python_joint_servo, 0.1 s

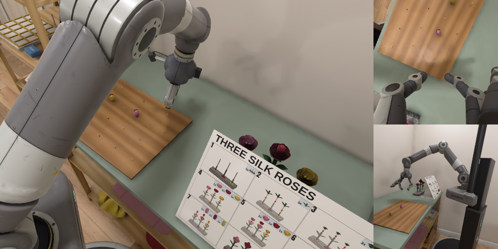R joints -7 40 35 91 -30 68 -26, 527 354 159, -15 15 -98, 65 76 1, 41, tips 0 -33 176, 30 124 157, 0 31 178, -30 125 157. Torso joints 766. Camera 268 -271 764, 31 60 -74, 91 -42 3
arm.servo_j([-0.128, 0.692, 0.602, 1.581, -0.517, 1.185, -0.460])
arm.gripper.move(0.041)
arm.move_thumb(0.000, -0.033, 0.176)
arm.move_index(0.030, 0.124, 0.157)
arm.move_middle(0.000, 0.031, 0.178)
arm.move_ring(-0.030, 0.125, 0.157)
torso.move(0.766)

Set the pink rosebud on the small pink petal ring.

arm.servo_j([-0.196, 0.697, 0.604, 1.624, -0.500, 1.108, -0.359])
arm.move_index(0.030, 0.125, 0.157)
arm.move_ring(-0.030, 0.124, 0.156)
